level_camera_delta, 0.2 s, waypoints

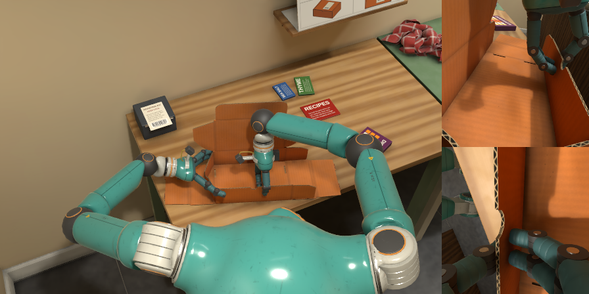R 106 1308 925, 3 95 -32, -12 32 94, 0, tips 0 -14 144, 12 1 145, -12 0 145. L -24 1294 978, 95 29 8, 13 -16 -98, 126, tips 0 95 132, 12 -95 133, -12 -96 132. Base. Camera 1364, -2 77 64, 100 2 0

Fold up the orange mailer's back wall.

R500505499500500500500t500524486i500487494m500491496 L499513494514506500500t500499500i500502501m500503502 B500500500
